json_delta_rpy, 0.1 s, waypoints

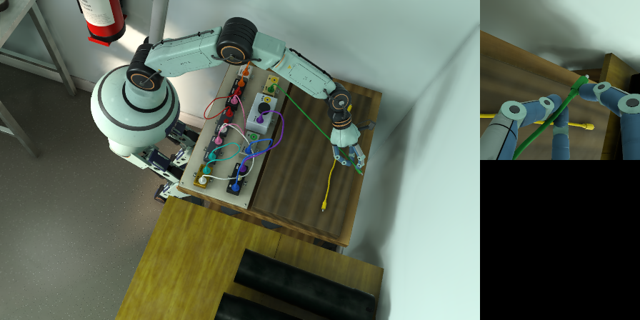R 699 -57 912, 50 -35 -79, -18 -94 30, 14, tips 0 -7 146, 29 17 146, -5 4 144. Base. Camera 440 -784 2196, -7 43 -90, 95 31 8

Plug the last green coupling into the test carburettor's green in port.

{"arm": {"position": {"x": 0.2, "y": 0.4, "z": 0.2}, "rotation": {"roll": 0.1, "pitch": 0.6, "yaw": -0.1}, "grip": 0.08, "thumb": {"thumb_x": 0.0, "thumb_y": 2.6, "thumb_z": -0.7}, "index": {"index_x": 0.4, "index_y": -0.1, "index_z": 1.0}, "middle": {"middle_x": 2.5, "middle_y": -2.7, "middle_z": -1.7}}, "base": {"forward": -0.3, "left": 0.1, "turn_left": 0.0}}
